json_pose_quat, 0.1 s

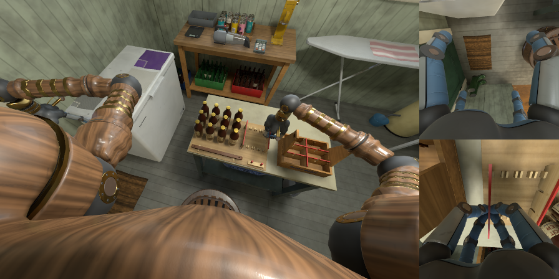R 597 -279 108, 0 -6 -100, 76 65 -4, 6, tips 0 -13 178, 13 1 178, 2 12 178, -11 -2 178. L 334 811 237, -1 0 -100, 61 -80 0, 195, tips 0 110 179, 110 0 179, 0 -110 179, -110 0 179. Base. Camera 100 13 878, 45 9 -89, 19 -98 0
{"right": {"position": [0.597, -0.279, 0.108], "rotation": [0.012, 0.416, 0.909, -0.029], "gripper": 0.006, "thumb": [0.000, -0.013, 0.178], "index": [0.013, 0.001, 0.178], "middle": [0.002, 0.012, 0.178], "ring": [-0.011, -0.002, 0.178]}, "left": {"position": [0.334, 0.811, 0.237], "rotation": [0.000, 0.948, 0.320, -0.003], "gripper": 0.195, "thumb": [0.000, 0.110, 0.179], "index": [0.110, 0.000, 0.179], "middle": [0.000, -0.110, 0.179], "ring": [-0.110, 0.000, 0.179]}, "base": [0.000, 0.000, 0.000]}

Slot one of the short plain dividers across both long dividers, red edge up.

{"right": {"position": [0.596, -0.282, 0.156], "rotation": [0.011, 0.416, 0.909, -0.030], "gripper": 0.000, "thumb": [0.000, -0.001, 0.170], "index": [-0.006, -0.001, 0.166], "middle": [0.000, -0.007, 0.166], "ring": [0.007, 0.001, 0.167]}}
